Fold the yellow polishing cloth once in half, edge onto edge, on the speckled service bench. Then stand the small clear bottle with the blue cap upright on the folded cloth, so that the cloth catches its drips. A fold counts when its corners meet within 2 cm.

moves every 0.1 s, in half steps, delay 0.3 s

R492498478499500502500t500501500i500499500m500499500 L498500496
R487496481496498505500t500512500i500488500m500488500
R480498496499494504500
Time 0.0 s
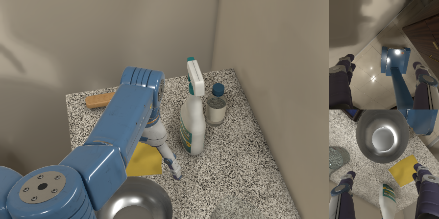C550 R492716397503600501415502553126t500425646i512574647m488574647e462638317 L345716485500600500584500447126t500575645i512426647m488426647e316592440

R469504516502488501500t500511499i500489499m500489499
R459508531500484500500t500507499i500490499m500490499
R455512538499480502500t500506500i500489500m500489500
R454518543500478503500t500506500i500488500m500488500
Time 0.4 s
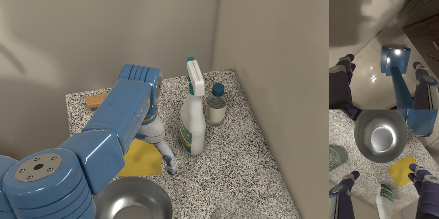C550 R490717398501600500413501550109t500436646i512562647m488562647e461633320 L345716485500600500584500447126t500575645i512426647m488426647e317592440

R457522542502478501500t500506500i500488500m500488500 L497498497
R458524541502476501500t500507500i500488500m500488500
R460526539502476501500t500508500i500488500m500488500
R461528541502478501500t500509500i500488500m500488500
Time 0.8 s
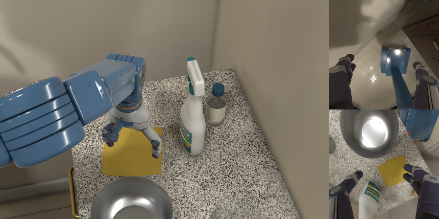C550 R482720409501600500407501537089t500444646i512550647m488550647e457617338 L345717485500600500585500447126t500575645i512426647m488426647e317592440

R463532542502478501500t500509500i500488500m500488500
R463534542502478501500t500509500i500488500m500488500
R465536539502480501500t500509500i500488500m500488500
R468540536503482500500t500511500i500489500m500489500
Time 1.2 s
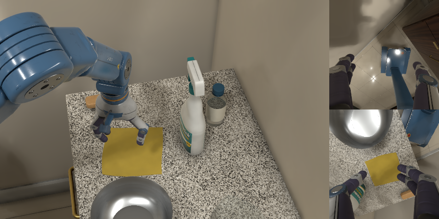C550 R474726419501600500402501521065t500453646i512536647m488536647e451610359 L345716485500600500585500447126t500575645i512426647m488426647e317592440

R470544533503484500500t500512500i500495500m500495500
R475542526502486501500t500512500i500496500m500496500
R482536519500490500500t500512500
R487532513t500504499i500495499m500495499
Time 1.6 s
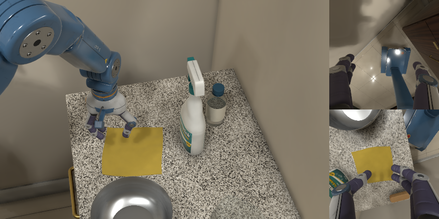C550 R466736430501600500400501505038t500467646i512522647m488522647e442611383 L345716485500600500585500447126t500575645i512426647m488426647e317592440

R492522506t500512496i500488497m500488497
Rt500505499i500497499m500497499
Rt500511497i500494498m500494498
Rt500498502i500506502m500506502
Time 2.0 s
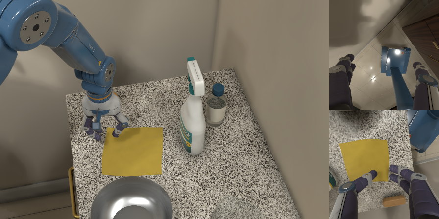C550 R463743434501600500400501501022t500477645i512516646m488516646e440615392 L345717485500600500585500447126t500575645i512426647m488426647e317592440

hold
R501498493500500500500
hold
Ri500501500m500501500
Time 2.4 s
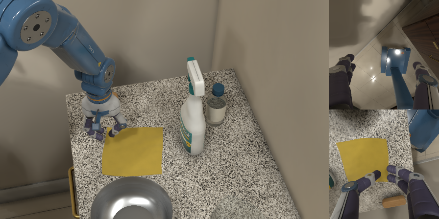C550 R463743434501600500400500501015t500483644i512515646m488515646e440615392 L345716485500600500585500447126t500575645i512426647m488426647e317592440

hold
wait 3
R501498493
R501496490
hold
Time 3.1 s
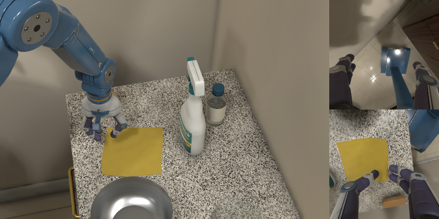C550 R463743434500600501400500501022t500480645i512519647m488519647e440615391 L345716485500600500585500447126t500575645i512426647m488426647e316592440

hold
hold
R498528496
R498556496
R498568496
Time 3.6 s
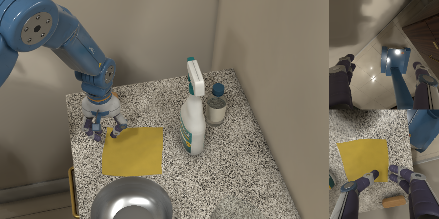C550 R463743434500600501400500501022t500480645i512519647m488519647e440615391 L345716485500600500585500447126t500575645i512426647m488426647e316592440

R500562497
R498546493
R499526492
R499510492
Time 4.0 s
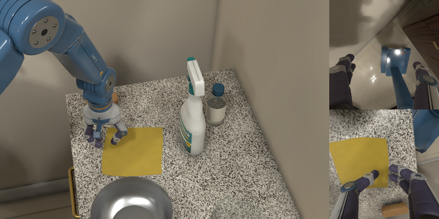C550 R463752434500600500400500501022t500480645i512519647m488519647e442621396 L345716485500600500585500447126t500575645i512426647m488426647e317592440

hold
hold
hold
Rt500505500i500495500m500495500
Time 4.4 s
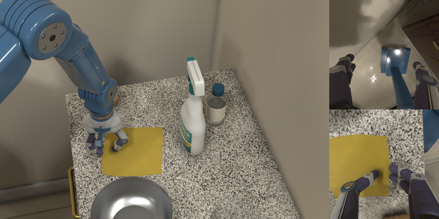C550 R462759434500600501400500501022t500480645i512519647m488519647e443627399 L345716485500600500585500447126t500575645i512426647m488426647e317592440

hold
Ri500495500m500495500
Rt500505500i500495500m500495500
Ri500495500m500495500
Rt500504500i500495500m500495500
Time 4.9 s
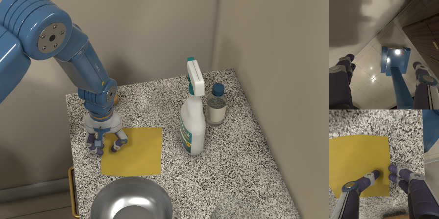C550 R462759434500600501400500501016t500483645i512516647m488516647e443627399 L345716485500600500585500447126t500575645i512426647m488426647e317592440

Rt500504500i500494500m500494500
Rt500504500i500494500m500494500
Rt500505500i500494499m500494499
Rt500505500i500493499m500494499
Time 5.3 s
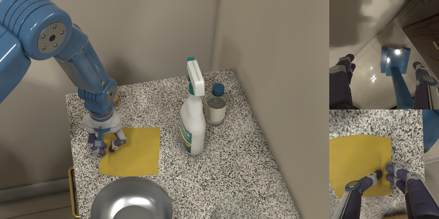C550 R462759434500600501400500501005t500488645i512511647m488510647e443627399 L345716485500600500585500447126t500575645i512426647m488426647e317592440

Rt500505500i500494500m500494500
Rt500501500i500494500
Rt500504498i500496498m500496498
Rt500509496i500493496m500493496
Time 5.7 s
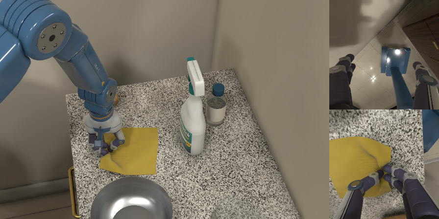C550 R462759434500600501400500501000t500492646i512506647m488506647e443627399 L345716485500600500585500447126t500575645i512426647m488426647e317592440

Rt500513495i500491496m500491496
Ri500491496
hold
Rt500511495m500491496
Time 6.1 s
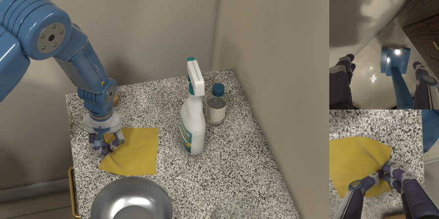C550 R462759434500600501400500501000t500491646i512505647m488504647e443627399 L345716485500600500585500447126t500575645i512426647m488426647e317592440

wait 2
R502488494500502500500
R505474494
R514458493
R524452494
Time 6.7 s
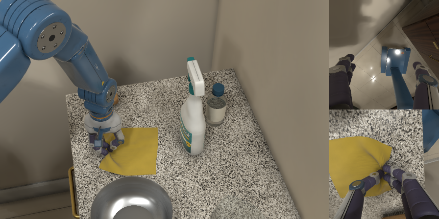C550 R462759434500600501400500501000t500492646i512505648m488505648e443627399 L345716485500600500585500447126t500575645i512426647m488426647e317592440

R536456491
R546466491
R555482491498502499500
R558494493
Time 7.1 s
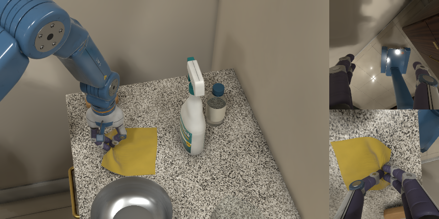C550 R465752434500600501400500501000t500492646i512505648m488504648e443622394 L345716485500600500584500447126t500575645i512426647m488426647e316592440

R556508492
R550518493
R540526492
R530528492
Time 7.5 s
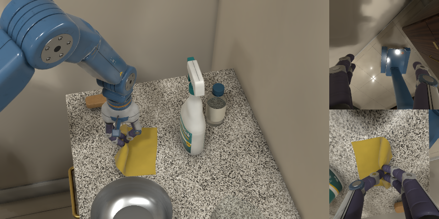C550 R476748434500600501400500502000t500492646i512505648m488504648e449623389 L345716485500600500585500447126t500575645i512426647m488426647e316592440

R521526494
R514522493
R505512494
hold
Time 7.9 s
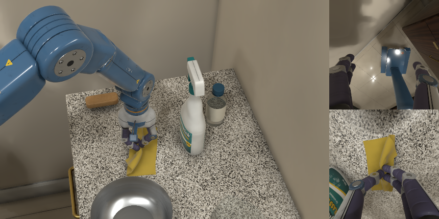C550 R485754433500600501400500502000t500492646i512505648m488504648e453631389 L345716485500600500585500447126t500575645i512426647m488426647e316592440

hold
hold
hold
hold
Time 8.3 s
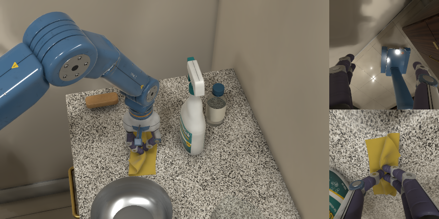C550 R487757434500600501400500502000t500492646i512505648m488504648e454633390 L345716485500600500585500447126t500575645i512426647m488426647e317592440

hold
R499496494
hold
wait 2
R504496493t500509496i500493497m500493497
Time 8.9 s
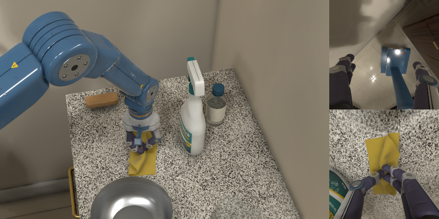C550 R487757434500600501400500502000t500492646i512505648m488504648e454633390 L345716485500600500585500447126t500575645i512426647m488426647e317592440

R508494491t500502498i500500498m500500498
R512492492t500494499i500508499m500508499
R512488492t500491499i500511499m500511499
R509484492t500490500i500511500m500511500
R506480492t500495500i500506500m500507500
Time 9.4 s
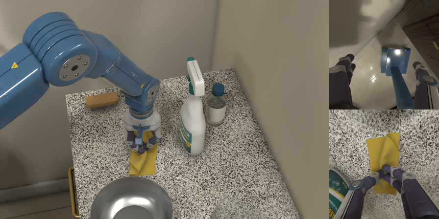C550 R488757434500600501400500502000t500492646i512506647m488505647e454633390 L345716485500600500585500447126t500575645i512426647m488426647e316592440

R501474493m500503500
R496474492
R496482492
hold
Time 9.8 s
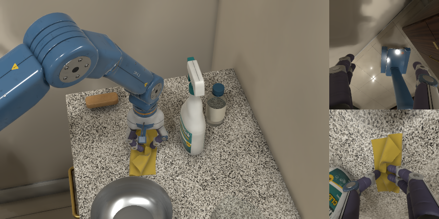C550 R490753434500600501400500502016t500483645i512516646m488516647e454631388 L345716485500600500585500447126t500575645i512426647m488426647e316592440

hold
hold
hold
hold
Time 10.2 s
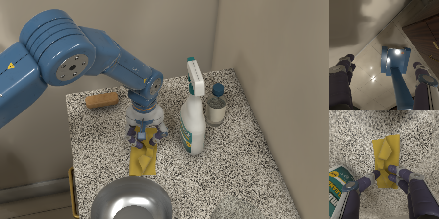C550 R489751434500600501400500502016t500483645i512516646m488516647e454630387 L345716485500600500585500447126t500575645i512426647m488426647e316592440

hold
hold
hold
hold
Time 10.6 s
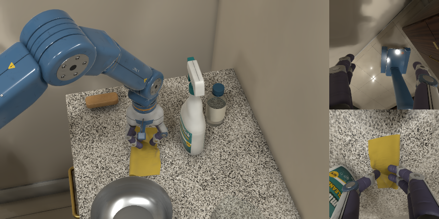C550 R489751434500600501400500502016t500483645i512516646m488516647e454630387 L345716485500600500585500447126t500575645i512426647m488426647e316592440

hold
hold
R495474493t500497500i500503500m500503500
R489448494t500485500i500515500m500514500
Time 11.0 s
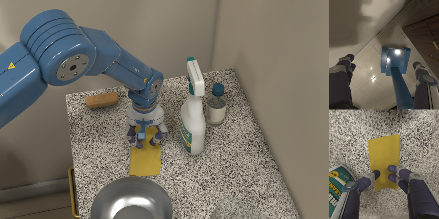C550 R489751434500600501400500502016t500483645i512516646m488516647e454630387 L345716485500600500585500447126t500575645i512426647m488426647e316592440

R486418491t500481500i500519500m500519500
R486396491
R491384492501500498500
R494386492503496500500t500497500
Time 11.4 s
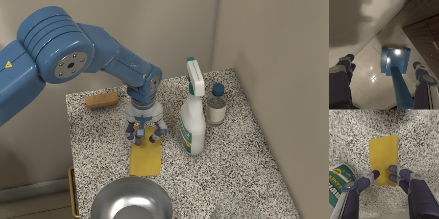C550 R488744434500600501400500502031t500475645i512523647m488523647e452623384 L345717485500600500585500447126t500575645i512426647m488426647e317592440

R501386493504494501500
R508384494506494502500
R518388494509494502500
R528390495512492502500
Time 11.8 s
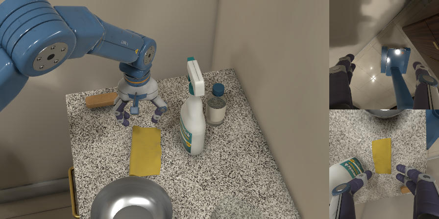C550 R486721434501600503400501500054t500464645i512535647m488535647e447610373 L345716485500600500585500447126t500575645i512426647m488426647e317592440

R541396495514488502500
R554402498514488502500
R574420499514486502500
R587440502516486503500
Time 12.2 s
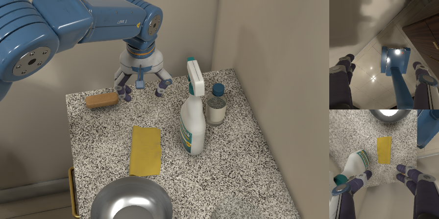C550 R489701434499600509400500495055t500464645i512536647m488536647e445605365 L345716485500600500585500447126t500575645i512426647m488426647e317592440

R588468503516488503500
R583492504513490500500
R565510500508494499500
R548516498504496498500
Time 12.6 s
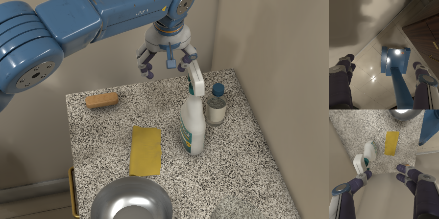C550 R504684436496598521401499484055t500464645i512536647m488536647e449608362 L345716485500600500585500447126t500575645i512426647m488426647e316592440

R521510497
hold
R493498489501502498500
hold
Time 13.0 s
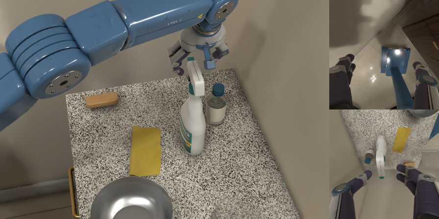C550 R519684438493596527402499478055t500464645i512536647m488536647e456619369 L345716485500600500585500447126t500575645i512426647m488426647e316592440

R493502489
R494520495
R493538502
R494552508 L498498499
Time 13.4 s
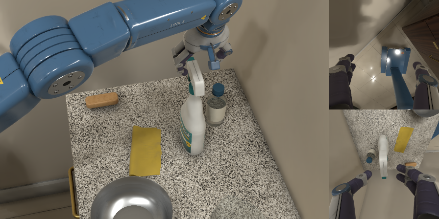C550 R520684438494596527403500477055t500464645i512536647m488536647e456620370 L345716485500600500585500447126t500575645i512426647m488426647e317592440

R494552508
R493544502
R494532498
R494514492
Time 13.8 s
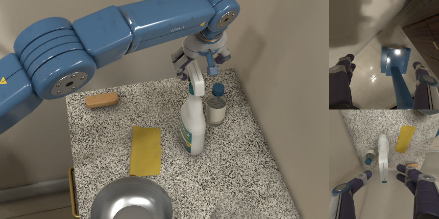C550 R520691441494596527403500478055t500464645i512536647m488536647e457622372 L345716485500600500584500447126t500575645i512426647m488426647e316592440

hold
R495498491
R495498491
Rt500506500i500494500m500494500
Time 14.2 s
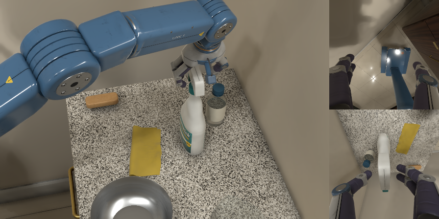C550 R520699443494596527403500478055t500464645i512536647m488536647e457625374 L345716485500600500585500447126t500575645i512426647m488426647e316592440

Rt500512500i500488500m500488500
Rt500512500i500488500m500488500
Rt500512500i500488500m500488500
Rt500511500i500488500m500488500
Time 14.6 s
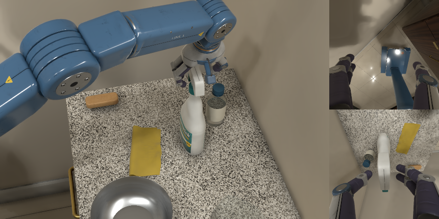C550 R520699443494596527403500478045t500468646i512531647m488531647e457625375 L345716485500600500585500447126t500575645i512426647m488426647e316592440

Rt500506498i500495499m500495499
Rt500504500i500496500m500496500
Rt500508497i500494498m500494498
Rt500517494i500487496m500487496
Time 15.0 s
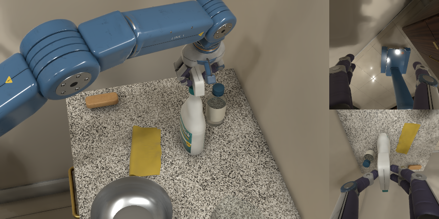C550 R520699443494596527403500478022t500480646i512519647m488519647e457625375 L345716485500600500585500447126t500575645i512426647m488426647e316592440

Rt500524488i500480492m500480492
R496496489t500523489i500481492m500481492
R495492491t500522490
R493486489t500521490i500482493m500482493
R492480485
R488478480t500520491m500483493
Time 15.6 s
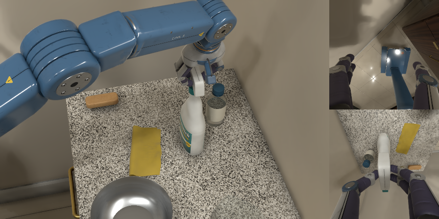C550 R520699443494596527403500478018t500483645i512518646m488518646e457625375 L345716485500600500585500447126t500575645i512426647m488426647e316592440

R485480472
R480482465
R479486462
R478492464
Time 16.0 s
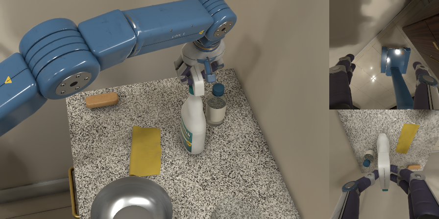C550 R520697442494596527403500478018t500483645i512518646m488518646e457623373 L345717485500600500585500447126t500575645i512426647m488426647e316592440

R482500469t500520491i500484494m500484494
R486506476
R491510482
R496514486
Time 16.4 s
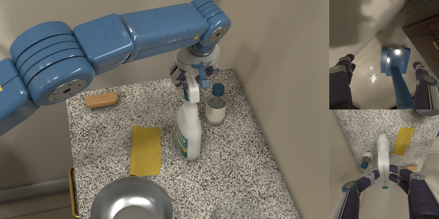C550 R516696437494596528403500478018t500482645i512518646m488518646e457619366 L345716485500600500585500447126t500575645i512426647m488426647e316592440

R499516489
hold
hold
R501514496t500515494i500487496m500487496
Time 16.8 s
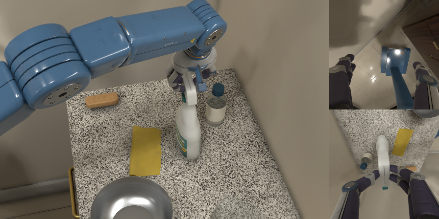C550 R515696435495596528402501478018t500483645i512518646m488518646e457618363 L345716485500600500585500447126t500575645i512426647m488426647e317592440

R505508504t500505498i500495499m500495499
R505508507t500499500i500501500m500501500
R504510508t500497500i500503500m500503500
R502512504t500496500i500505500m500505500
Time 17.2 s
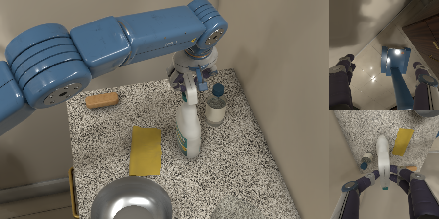C550 R516696436495596528402501478018t500482645i512518647m488518646e457618364 L345716485500600500585500447126t500575645i512426647m488426647e317592440

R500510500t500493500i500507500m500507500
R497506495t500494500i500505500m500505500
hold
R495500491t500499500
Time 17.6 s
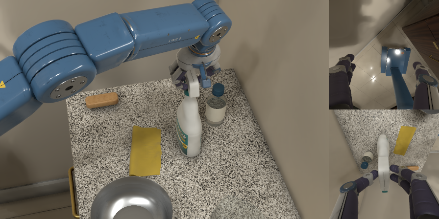C550 R517698439494596527402500478026t500478645i512522647m488522646e457620369 L345717485500600500585500447126t500575645i512426647m488426647e316592440

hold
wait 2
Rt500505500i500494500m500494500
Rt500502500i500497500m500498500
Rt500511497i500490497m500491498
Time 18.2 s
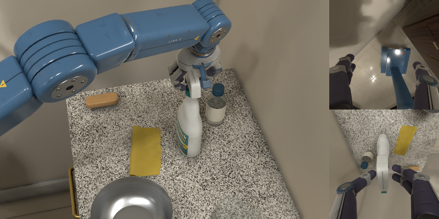C550 R517699440494596527403500478035t500473645i512526647m488525647e457621370 L345716485500600500584500447126t500575645i512426647m488426647e316592440

Rt500504500i500494500m500495500
Rt500498500
Rt500496501i500503501m500500501
Rt500510497i500494498m500494498
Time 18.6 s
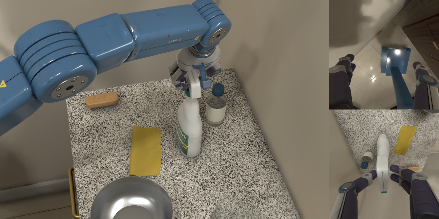C550 R517699440494596527403500478023t500479644i512519646m488520646e457621370 L345716485500600500585500447126t500575645i512426647m488426647e316592440

Rt500523491i500485494m500485494
Rt500529486i500479491m500480491
Rt500526487i500479491m500480491
Rm500479491
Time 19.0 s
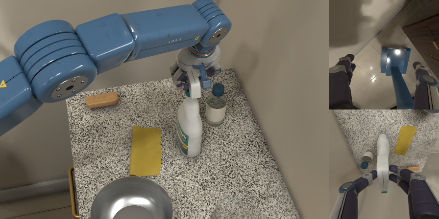C550 R517699440494596527403500478020t500480644i512517646m488517646e457621370 L345716485500600500585500447126t500575645i512426647m488426647e316592440

Ri500479491
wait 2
R496492489
R496484489
R496478489
R493476486
R489480478
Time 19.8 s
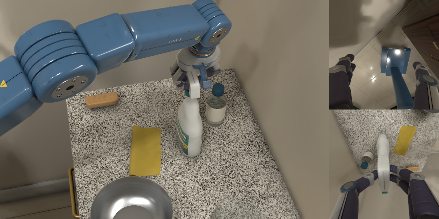C550 R517699440494596527403500478018t500482644i512517646m488516646e457621370 L345716485500600500585500447126t500575645i512426647m488426647e316592440

R486480470500502500500
R485484464
R485492464
R489498470
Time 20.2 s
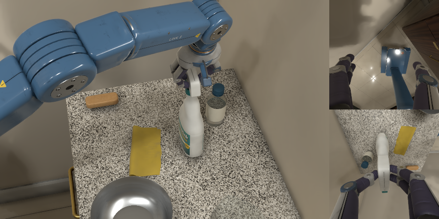C550 R517697438494596527403500478018t500482644i512517646m488517646e457619367 L345716485500600500585500447126t500575645i512426647m488426647e316592440

R491500477
R493502484
R493502489
R495502491
